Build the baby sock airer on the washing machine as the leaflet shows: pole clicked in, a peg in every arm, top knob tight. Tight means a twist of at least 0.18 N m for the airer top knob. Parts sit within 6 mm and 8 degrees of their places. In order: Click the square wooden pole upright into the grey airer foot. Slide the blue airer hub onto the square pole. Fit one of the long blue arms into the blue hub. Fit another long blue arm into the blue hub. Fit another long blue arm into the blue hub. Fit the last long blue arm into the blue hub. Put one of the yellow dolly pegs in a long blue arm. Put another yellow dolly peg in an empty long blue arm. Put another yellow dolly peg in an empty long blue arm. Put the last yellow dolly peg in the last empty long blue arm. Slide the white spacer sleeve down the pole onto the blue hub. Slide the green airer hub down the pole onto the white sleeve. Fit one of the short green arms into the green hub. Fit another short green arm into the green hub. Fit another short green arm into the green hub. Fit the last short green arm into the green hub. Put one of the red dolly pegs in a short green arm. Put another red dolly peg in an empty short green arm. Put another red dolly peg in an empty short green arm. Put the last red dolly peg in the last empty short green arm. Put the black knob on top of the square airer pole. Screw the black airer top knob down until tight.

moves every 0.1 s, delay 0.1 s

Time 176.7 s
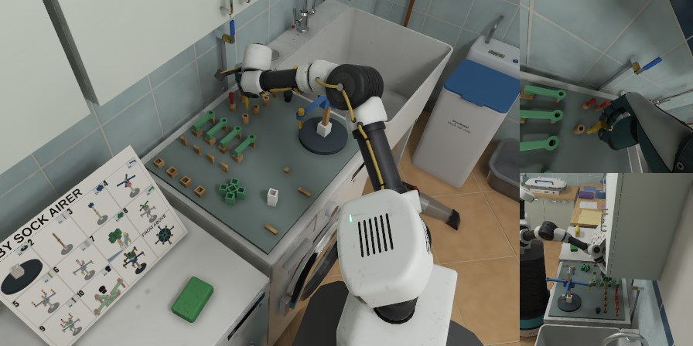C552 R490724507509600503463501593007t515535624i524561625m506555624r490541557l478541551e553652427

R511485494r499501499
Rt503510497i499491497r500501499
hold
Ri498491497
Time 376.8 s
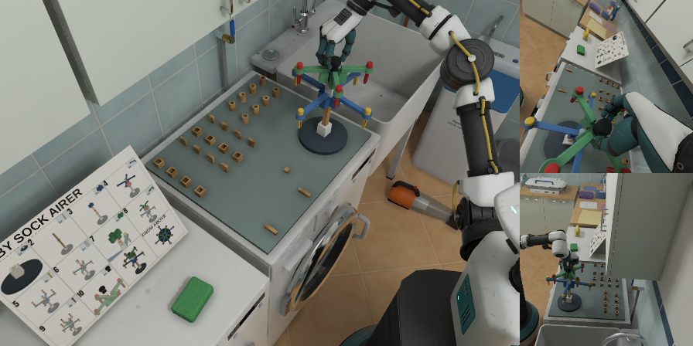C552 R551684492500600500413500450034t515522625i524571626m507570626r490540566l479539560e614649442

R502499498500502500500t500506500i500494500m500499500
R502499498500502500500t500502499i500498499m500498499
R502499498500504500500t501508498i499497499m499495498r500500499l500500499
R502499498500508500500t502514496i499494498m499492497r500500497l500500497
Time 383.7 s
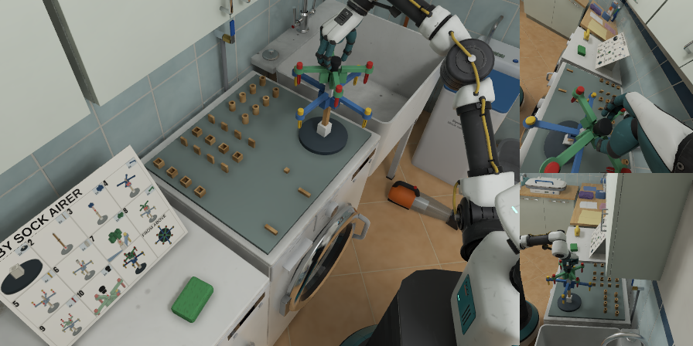C552 R551684492500600500414500449042t514518624i524574625m506575625r490540566l479539560e613650442

R501498498500502500500
R502498498500502500500i500495500m500495500
R502499498500502500500t500504500i500495500m500495500
R502499497500502500500i500495500m500495500
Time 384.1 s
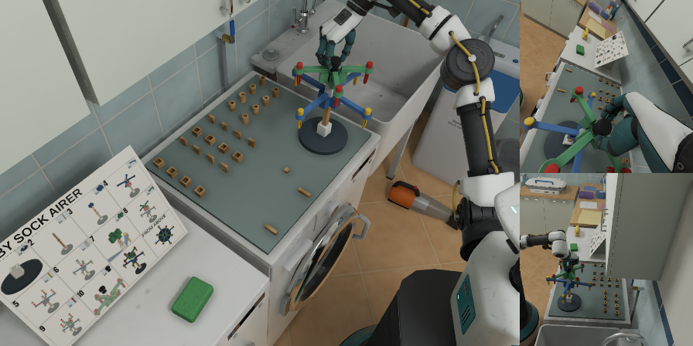C552 R551684492500600500413500451033t515522624i524569625m506570625r490540566l479539560e614649442

R502499497500503500500t500501500i500499500m500495500
R502499498500505500500t500503499i500498499m500498499
R502499498500508500500t501511498i499495499m500496498r500501498l500500498
R503499498500516500500t502517496i499492498m500493497r500500497l501500497
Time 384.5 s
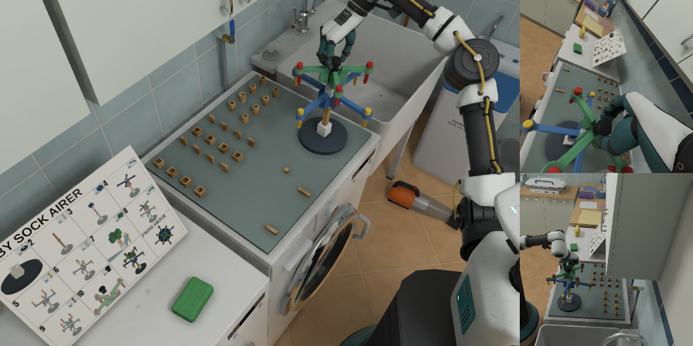C552 R551684492500600500411500455029t515523624i524567626m506567626r490540566l479539560e617650443

R503499498500525500500t503517496i499492498r500500497
R502499498500530500500t503517496i499490498m499491497r500500497l501501497
R501499498500531500500m499490496r500500497
R501499498501534500500t504515496i498490497r500500497l500500498
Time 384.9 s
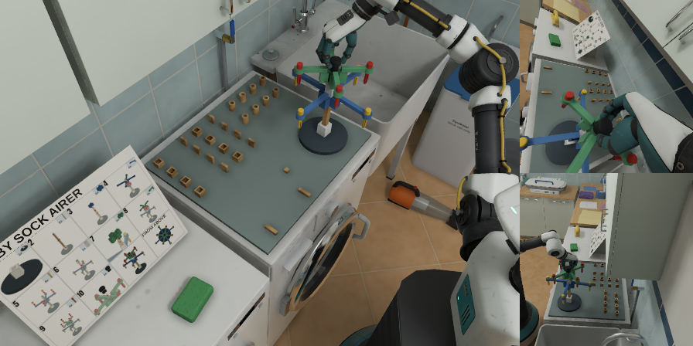C552 R551684492501600499401501483026t514526624i524567626m506568625r490540562l479539556e631657447

R501499498501533500500r500500497l500500498
R500498498501521500500
Rt503516496m500491497r500501498l500501498
R501498498500502500500
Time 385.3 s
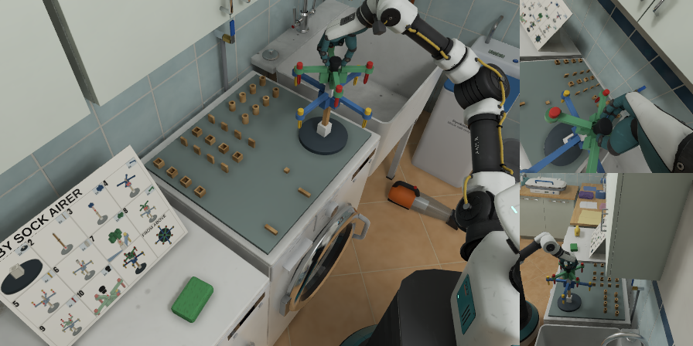C552 R551684492500600500403500523026t515525624i524566625m506567625r491540559l479540554e635676453

hold
Rr499501499l500501499
hold
hold
Rr500501499l500501499
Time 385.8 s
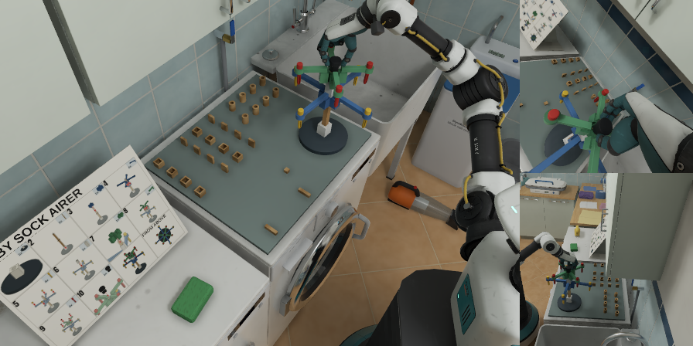C552 R551684492500600500403500525026t515525624i524566625m506567625r490541557l478541552e635676453

R501497498
hold
hold
R501497498500498500500t502512497i499493498m500494498r500501500
R501497498500495500500t501503500i500498500m500498500r500501500
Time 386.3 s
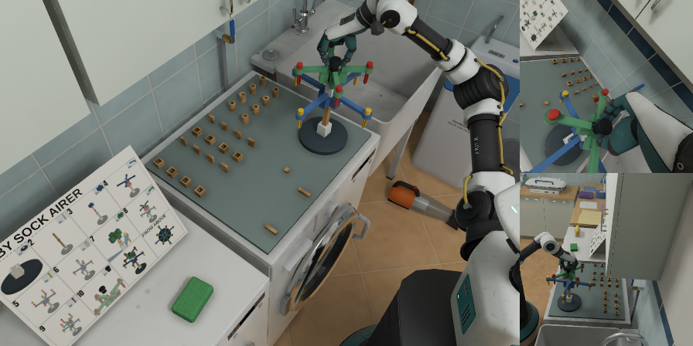C552 R551684492500600500403500525026t515525624i523566625m506567625r490542556l478542551e635676453

R502497499501491500500t500499500i500501500m500501500r500499500
R502498499500486500500t500497500i500503500m500503500r500499500
R502499498500478500500t499495500i500506500m500506500l500500501
R502499498500471500500t500494500i500507500m500507500r500499502l500499501
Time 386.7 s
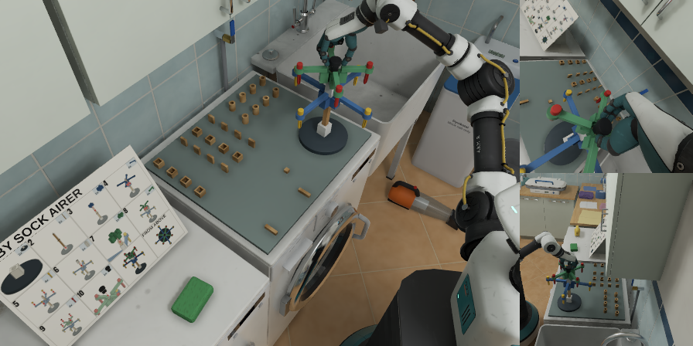C552 R551684492501600500401501513031t515523624i524569626m506569625r490542556l478542551e636670451

R501498499500467500500t500497500r500499506l500498503
R500497499500468501500i500502500m500502500r500499505l501498506
R499497498500470501500l501499503
R499498497500474501500i500499500r500500502l500500502
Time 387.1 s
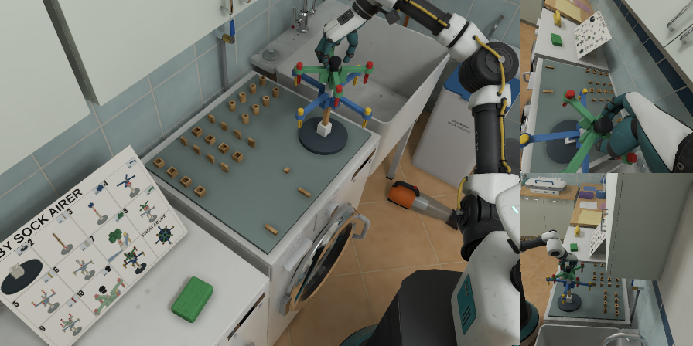C552 R552684492501600500404501471042t515519624i524575626m506575625r490541561l478540555e626653445

R499498497500484501500r500500502l500500502
hold
Rr500500502
Rr500500502l500500501
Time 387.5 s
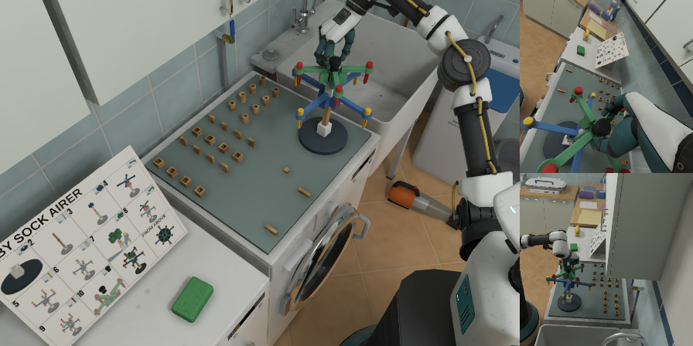C552 R551684492500600500414500449041t515519624i524575626m506575625r490541563l478540558e612649442

Rr500500502
hold
Rl501499501
R502499497
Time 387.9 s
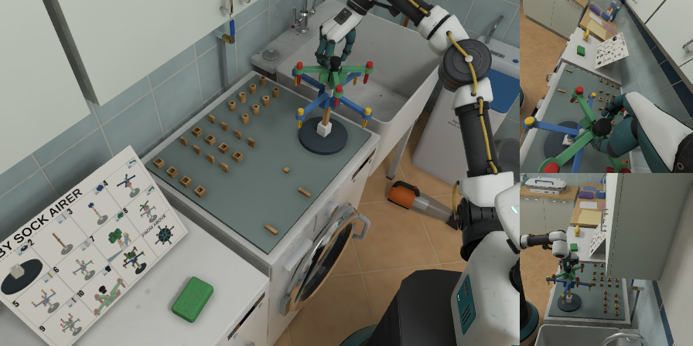C552 R551684492500600500414500449041t515519624i524575626m506575625r490540566l478540559e612650442

hold
hold
hold
Rt500502500i500497500m500497500
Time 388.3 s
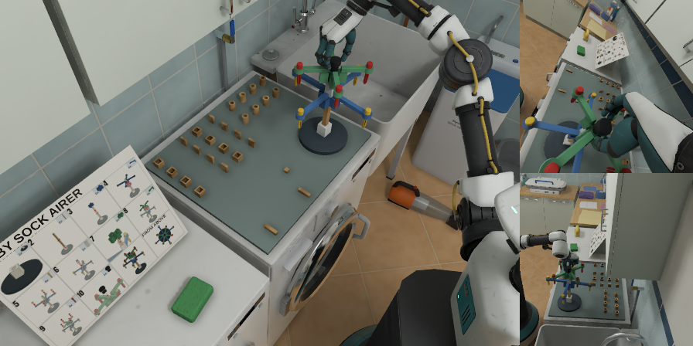C552 R551684492500600500414500450041t515519624i524575626m506575625r490540566l479539559e613650442

R502499497501501500500t500505500i500494500m500495500
R502499497501502500500i500494500m500495500
R502499497500502501500t500504500i500494500m500495500
R501499498500502500500t500504500i500494500m500495500
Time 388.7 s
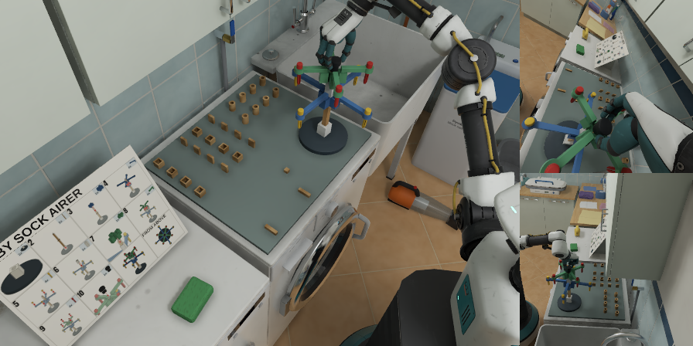C552 R551684492500600500413500451032t515523624i524569626m506570626r490540566l479539559e614650442

R501499498500503500500t500501500i500498500m500495500
R501498498500505500500i500497500m500499500
R502499498500508500500t501508498i499495498m500497498r500500499
R503499498500516500500t501514497i499492498m500495498r500500497l500500497
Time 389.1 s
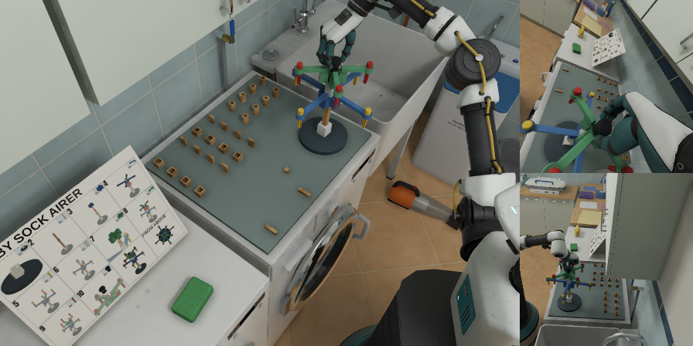C552 R551684492500600500410500456029t515523625i524566626m506567626r490540566l479539559e617650443

R503499498500525500500t502516496i499491497m500493497
R503499498500530500500r500500497l501500497
R502499499500532500500t503516496i498490497m500491497r500500497l501501498
R501499498501533500500l501501498
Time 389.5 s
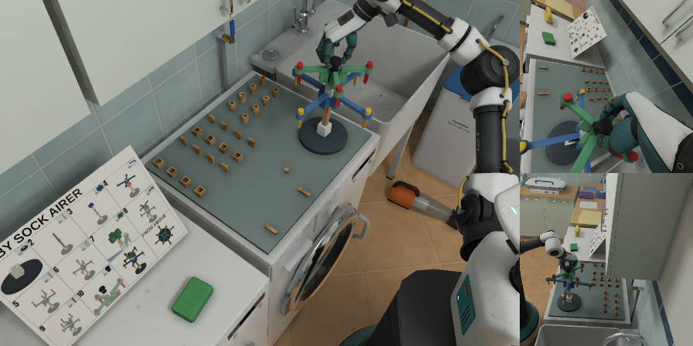C552 R551684492500600499401500488026t514526624i525566626m506568625r490540562l479539556e631658447

R501498498501532500500t504515496i498489497r500500497l500500498
R501498498501521500500l500500498
R501498498r499500497l500500498
Rt503513497i498491498m500493498l500501498
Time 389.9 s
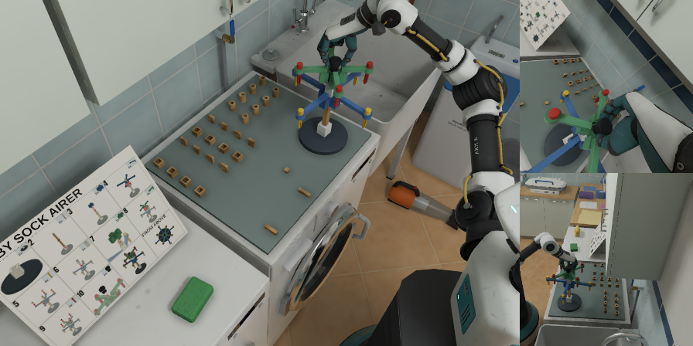C552 R551684492500600500403500524026t515525624i524566626m506567625r491540559l479540553e635677453

Rr500501498
Rt503514496i498490497l500501499
Rt501507499i499495499m500496499
R501498498500498500500t499500500i501500500m500499500r500499501l500499501
R502498498500494500500t500498500i500502500m500502500l500499501
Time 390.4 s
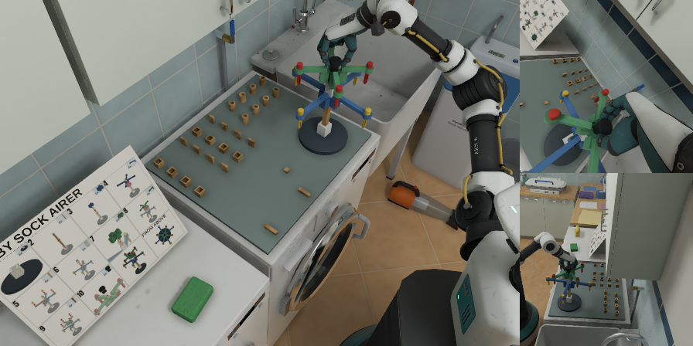C552 R551684492500600500403500524027t515525624i524566626m506567626r490541557l478541551e635677453

R502499498500489500500t500496500i500504500m500504500
R502499499500482500500t500493500i499509500m500507500r500500502l500500502
R502499499499473500500t500496500i499508499m500507499r500500503
R501498499500468500500i500504499m500504499r500499503l501499505
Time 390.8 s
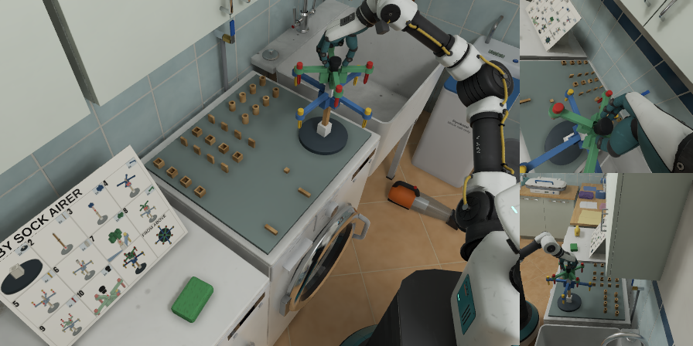C552 R552684492500600500400500509037t514521624i524572626m506572626r490540558l478540553e636670451

R500497498500467501500m500501500r499501504
R499497498500468501500i500499500m500499500r500501504l500500504
R499497498500471501500r500501503l500500502
R499498497500480501500r500500502
